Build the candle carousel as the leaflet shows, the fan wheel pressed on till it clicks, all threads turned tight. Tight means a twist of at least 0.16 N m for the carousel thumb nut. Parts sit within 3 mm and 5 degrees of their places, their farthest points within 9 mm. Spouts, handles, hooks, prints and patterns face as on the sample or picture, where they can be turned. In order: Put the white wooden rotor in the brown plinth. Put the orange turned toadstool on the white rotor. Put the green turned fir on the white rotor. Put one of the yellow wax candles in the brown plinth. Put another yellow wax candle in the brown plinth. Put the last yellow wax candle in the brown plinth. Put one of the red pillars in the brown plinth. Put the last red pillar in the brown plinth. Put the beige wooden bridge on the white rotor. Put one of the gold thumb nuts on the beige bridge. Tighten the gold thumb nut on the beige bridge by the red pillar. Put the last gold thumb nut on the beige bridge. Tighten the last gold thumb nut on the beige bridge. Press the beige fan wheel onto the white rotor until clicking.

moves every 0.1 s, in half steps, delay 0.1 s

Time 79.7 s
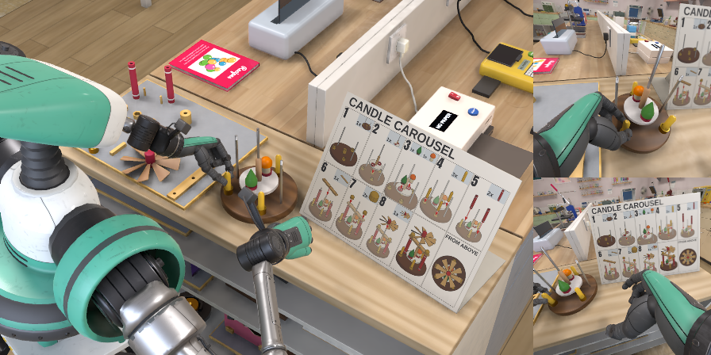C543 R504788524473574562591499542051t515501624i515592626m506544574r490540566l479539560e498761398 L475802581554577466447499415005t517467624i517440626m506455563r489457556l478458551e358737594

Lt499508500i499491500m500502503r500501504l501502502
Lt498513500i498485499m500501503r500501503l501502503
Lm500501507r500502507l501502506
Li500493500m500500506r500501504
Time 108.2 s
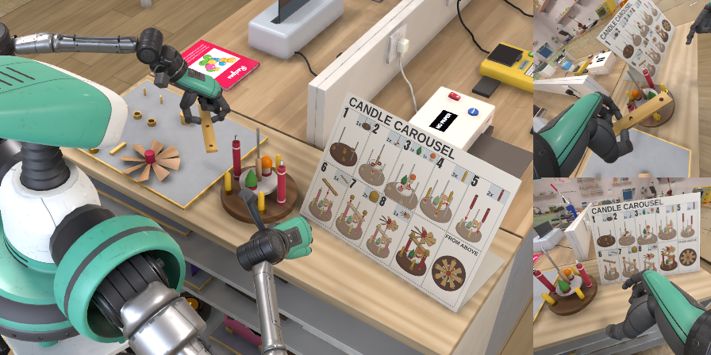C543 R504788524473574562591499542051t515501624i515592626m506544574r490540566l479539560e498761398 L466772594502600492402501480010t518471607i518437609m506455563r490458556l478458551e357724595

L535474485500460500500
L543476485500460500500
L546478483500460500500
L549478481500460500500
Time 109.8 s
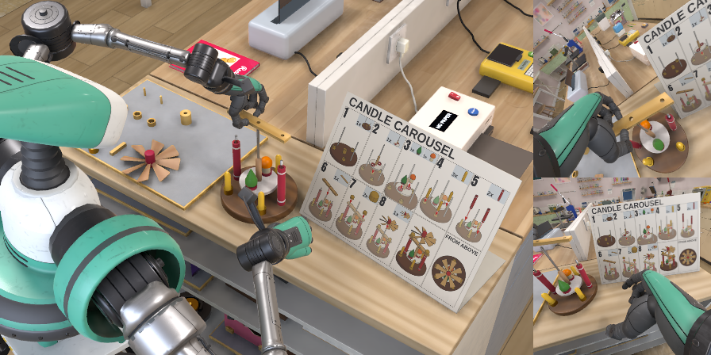C543 R504788524473574562591499542051t515501624i515592626m506544574r490540566l479539560e498761398 L490766586507600495435501424010t517471607i518437609m506455563r490457556l478458551e388715595

L496500498496508493500
L497502499
L499504498
L500510500
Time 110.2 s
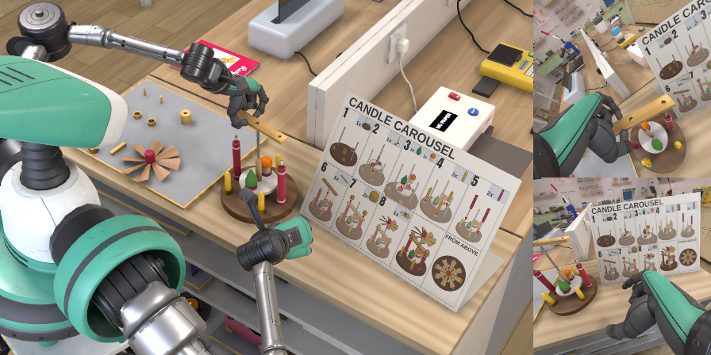C543 R504788524473574562591499542051t515501624i515592626m506544574r490540566l479539560e498761398 L489767585510599493433502426010t517471607i518437609m506455563r490457556l478458551e386717596

L500516500
L500520500
L500524500
L500534500
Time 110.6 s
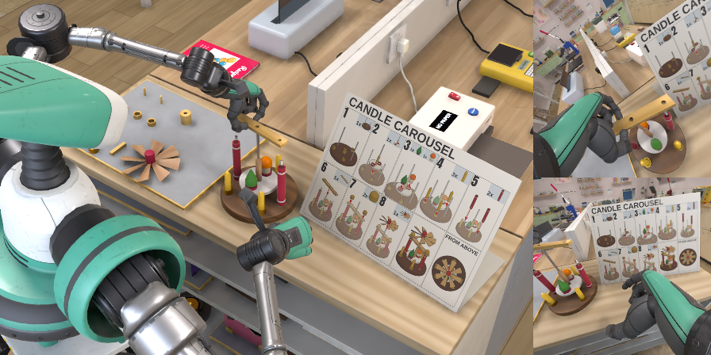C543 R504788524473574562591499542051t515501624i515592626m506544574r490540566l479539560e498761398 L489770585510599493433502426010t517471607i518437609m506455563r490457556l478458551e386718596

L500544500
L500544500
L500536500
L498518501
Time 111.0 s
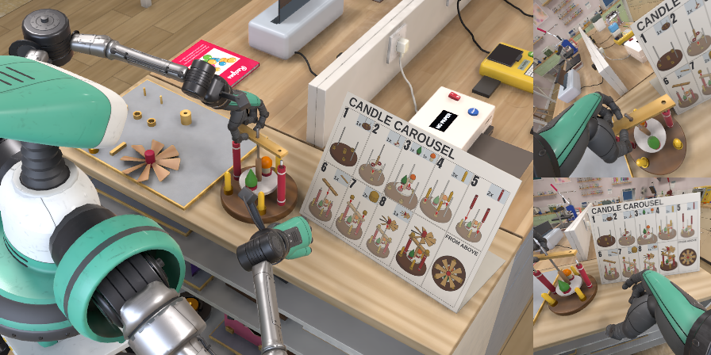C543 R504788524473574562591499542051t515501624i515592626m506544574r490540566l479539560e498761398 L490778585510599493433502426010t517471607i518437609m506455563r490457556l478458551e387722596

hold
L500500500
hold
hold
hold
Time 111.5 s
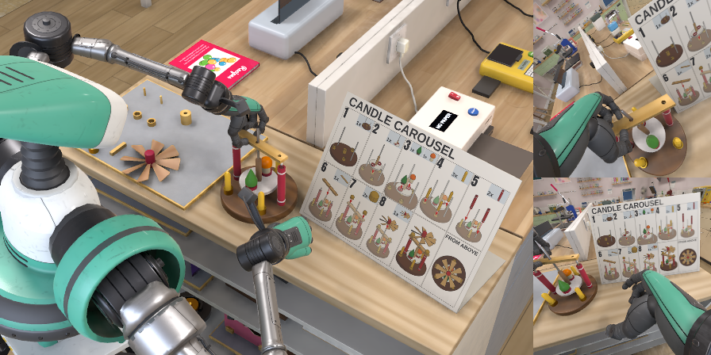C543 R504788524473574562591499542051t515501624i515592626m506544574r490540566l479539560e498761398 L490780585510599493433502426010t517471607i518437609m506455563r490457556l478458551e387722596

L499498498497494502500
L499500498495488503500
hold
L500504500
L500510500
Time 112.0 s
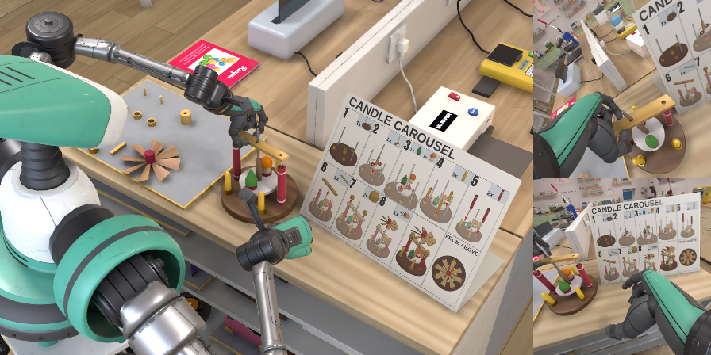C543 R504788524473574562591499542051t515501624i515592626m506544574r490540566l479539560e498761398 L489780585509599491437499422010t517471607i518437609m506455563r490457556l478458551e388722596

L500516500e500500500
L500522500e506498499
L500522500e504504500
L499522498t501490495
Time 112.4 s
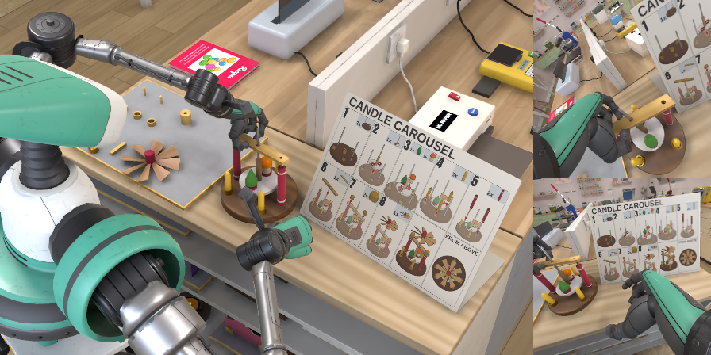C543 R504788524473574562591499542051t515501624i515592626m506544574r490540566l479539560e498761398 L489784585509599491437499423010t517471607i518437609m506455563r490457556l478458551e389723596

L500516500
L498512501
hold
hold
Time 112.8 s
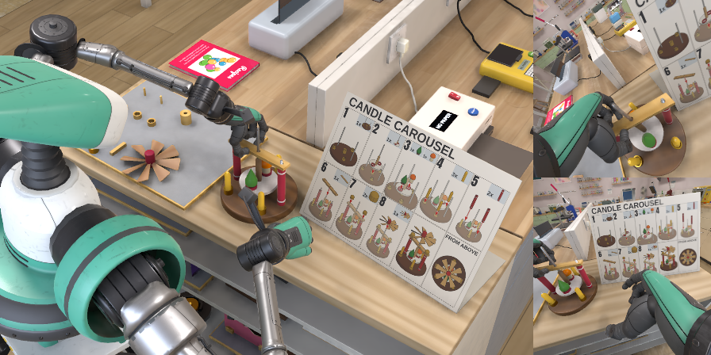C543 R504788524473574562591499542051t515501624i515592626m506544574r490540566l479539560e498761398 L489787585509599491437499423010t518471607i518437609m506455563r490457556l478458551e389724596

L500500500
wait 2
Lt500492496i501511494
Lt500497499i500504498
Lt500501500i500499500
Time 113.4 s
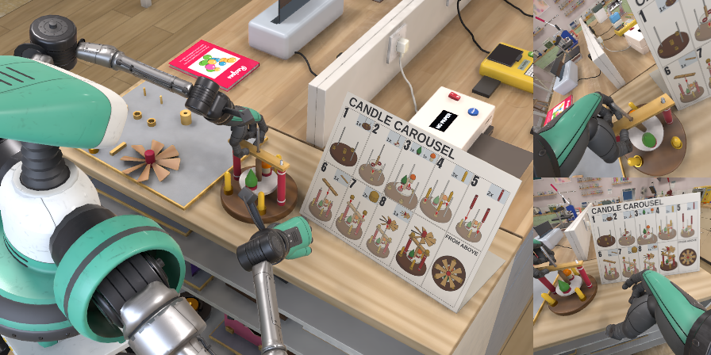C543 R504788524473574562591499542051t515501624i515592626m506544574r490540566l479539560e498761398 L489787585509599491437499423010t517471607i518437608m506455563r490457556l478458551e389724596

hold
Lt500503500i500498500
Lt500503500i500498500
Lt500506501i500493500m500500502r500501501l500501501
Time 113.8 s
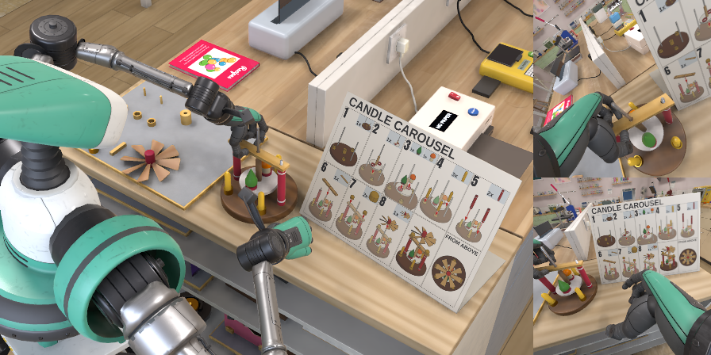C543 R504788524473574562591499542051t515501624i515592626m506544574r490540566l479539560e498761398 L489787585509599491437499423014t517474607i518435609m506455563r490457556l478458551e389724596

Lt499510499i499489499m500501506r500503503
Lt498508499i499490499m500500506r500502506l501502505
Lt499505499m500500506r500501504l501501503
Li499498500m500500506r500500503l501501506
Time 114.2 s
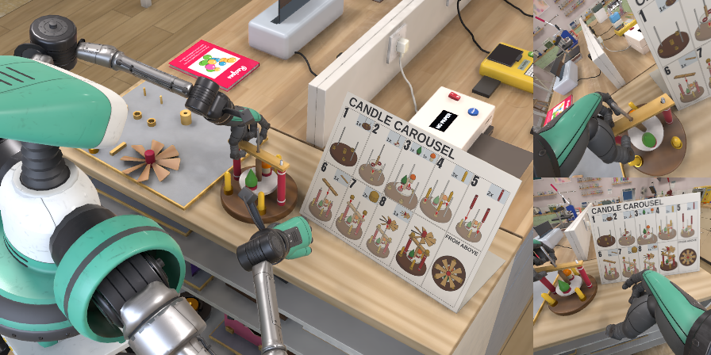C543 R504788524473574562591499542051t515501624i515592626m506544574r490540566l479539560e498761398 L489787585509599491437499423028t516483607i517424608m506456569r490460561l478460555e389724596

Lr500500502
L500496500r500500502l500501504
L493484504r500500502l500500502
L483470511500498500500r500500502
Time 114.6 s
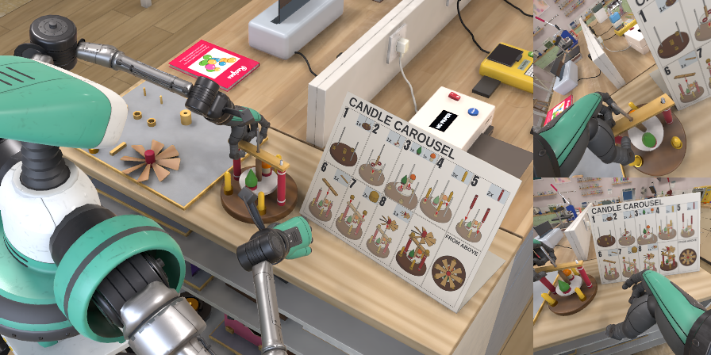C543 R504788524473574562591499542051t515501624i515592626m506544574r490540566l479539560e498761398 L489786586509599491437499423029t516483607i516423608m506456574r490460563l478461559e388724596

L461468520r500500502
L437474528501498502500r500500502
L414490535m500500501
L400504537502498503500e399504497
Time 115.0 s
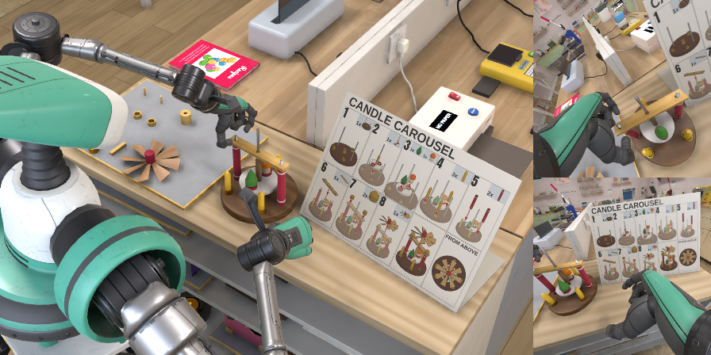C543 R504788524473574562591499542051t515501624i515592626m506544574r490540566l479539560e498761398 L478781591509599492438499422029t516483607i516423608m506456574r490460566l478461559e375723597

L393516536502496503500e392508490
L395516535502496503500e394512482
L395518535502496503500
L396516537502496503500
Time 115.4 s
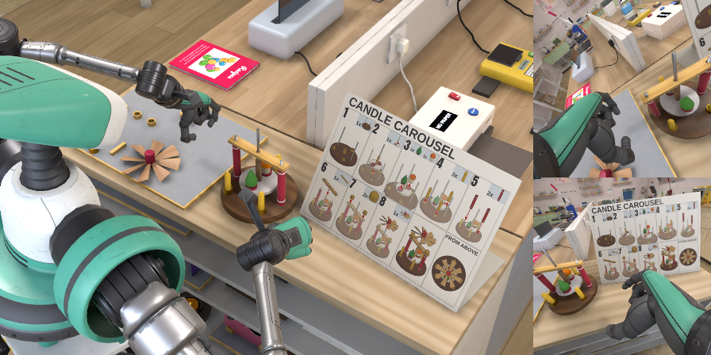C543 R504788524473574562591499542051t515501624i515592626m506544574r490540566l479539560e498762398 L457784598507600494440500420029t516483607i516423608m506456575r490460566l478461559e354726594

L395520535502496503500
L395520535503496505500
L395520535503496505500
L395518535503496505500
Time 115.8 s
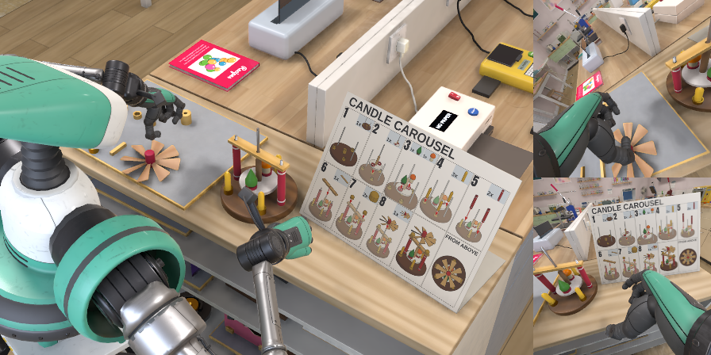C543 R504788524473574562591499542051t515501624i515592626m506544574r490540566l479539560e498761398 L435788606505600496442500418029t516483607i516423608m506456575r490460566l478461559e333730583

L395518535502496503500
L396518537504496502500
L396522537504494502500e432512422
L397524536502496503500e443512425
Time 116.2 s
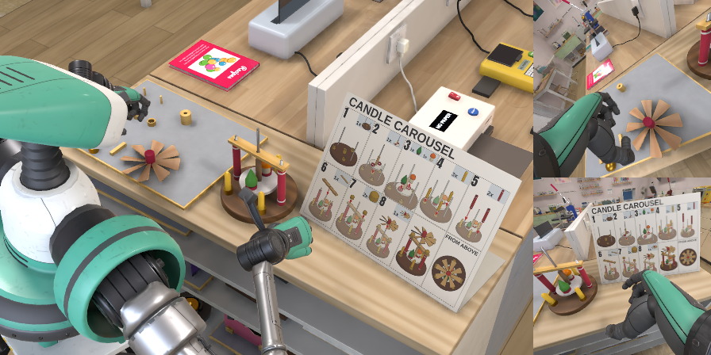C543 R504788524473574562591499542051t515501624i515592626m506544574r490540566l479539560e498762398 L414792613503600499445501417029t516483607i516423608m506456575r490460566l478461559e318733568

L399532535502496503500e455508429
L405542533502496503500e464498440
L420556527e478502457
L439564519501498502500
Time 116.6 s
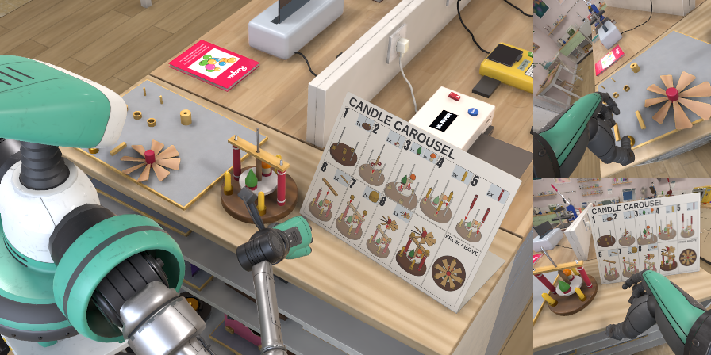C543 R504788524473574562591499542051t515501624i515592626m506544574r490540566l479539560e498761398 L397799619501600500447501415029t516483607i516423608m506456575r490460566l478461559e311734558

L465558512
L486544504
L498524501
hold
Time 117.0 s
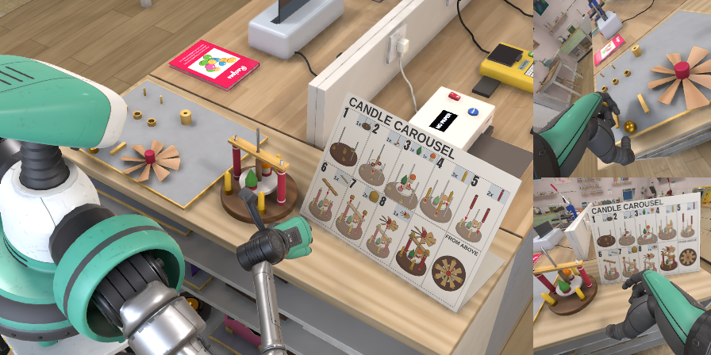C543 R504788524473574562591499542051t515501624i515592626m506544574r490540566l479539560e498761398 L391810621501600500447501415029t516483607i516423608m506456575r490460566l478461559e310734555

hold
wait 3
L503498501
hold
hold
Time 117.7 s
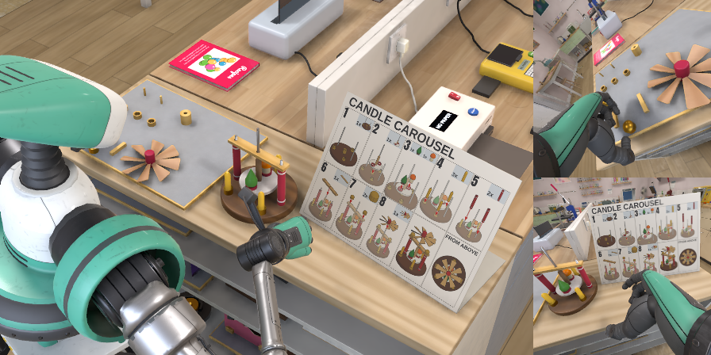C543 R504788524473574562591499542051t515501624i515592626m506544574r490540566l479539560e498761398 L391810621501600500447501415029t516483607i516423608m506456575r490460566l478461559e310734556

hold
L500516500501498502500t500495500i500505500
L498532501
L498536501i501505500
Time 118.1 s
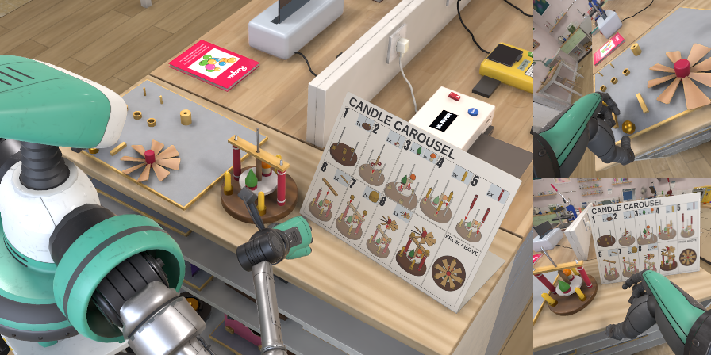C543 R504788524473574562591499542051t515501624i515592626m506544574r490540566l479539560e498761398 L391813621500600501448501415024t516480607i516427608m506456575r490460566l478461559e311734557

L501528502t501497500i501505500
L502514499i501505500
Li500505500
Lt500498500i500505500
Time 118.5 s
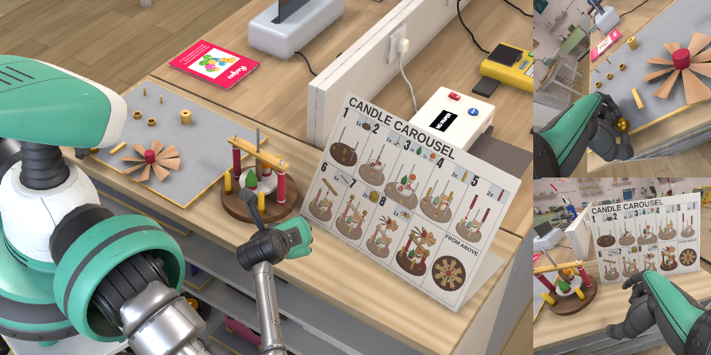C543 R504788524473574562591499542051t515501624i515592626m506544574r490540566l479539560e498761398 L391817621500600501448501415018t517477607i517432608m506456575r490460566l478461559e312735558

Lt500497500i500505500
Lt500496500i500505500
Lt501496500i501505500
Lt500496500i500503500
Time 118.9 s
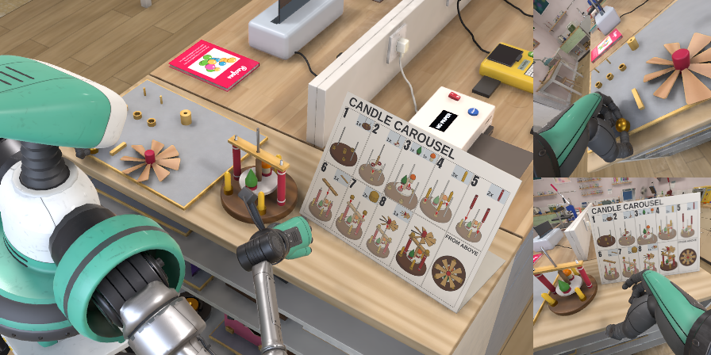C543 R504788524473574562591499542051t515501624i515592626m506544574r490540566l479539560e498761398 L391817621500600501448501415012t517474607i518437608m506456574r490460566l478461559e312735558

Re507488500 L500500500t500497498i501504498m500500499
Re519470500 Lt500493497i501507496m500500497r500500497l501500497
Re524456501 Lt501490495i502511493
Re524454501 Li502510494m500500497r500500497
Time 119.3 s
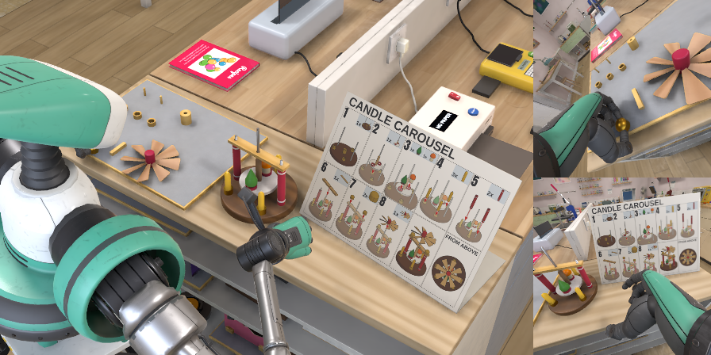C543 R504789524473574562591499542051t515501624i515592626m506544574r490540566l479539560e501757398 L391817621500600501448501415010t517472607i518437608m506456572r490460564l479461557e312735558

Re520456502 Lt501489495i502513494m500500497r500500497l501499498
Re518462503 Lm500500497l501499498
Re517464504 Lm500500497r500500497l500500498
Re515468505 Lm500500497r500500497l500500498
